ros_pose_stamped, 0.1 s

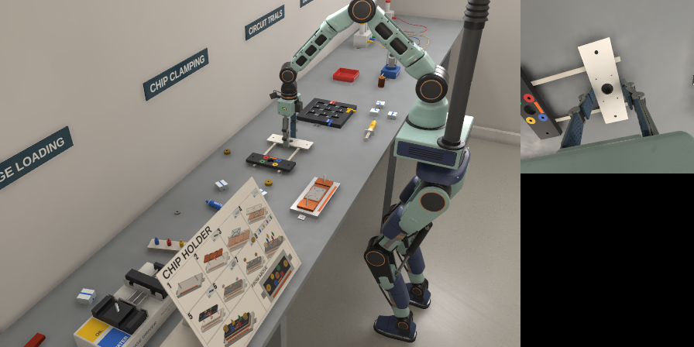R 532 114 32, -1 -1 -100, 2 -100 1, 57. Base. Camera -229 1703 1011, 42 -73 -55, -88 -47 -4
pose: {position: {x: 0.5317, y: 0.1143, z: 0.0318}, orientation: {x: 1.000, y: 0.008, z: -0.003, w: 0.003}}
gripper: {position: 0.0569}
base: {forward: 0.0000, left: 0.0000, turn_left: 0.000}

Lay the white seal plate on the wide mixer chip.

pose: {position: {x: 0.5315, y: 0.1147, z: 0.0398}, orientation: {x: 1.000, y: 0.010, z: -0.003, w: 0.003}}
gripper: {position: 0.0511}
base: {forward: -0.0001, left: 0.0001, turn_left: 0.000}
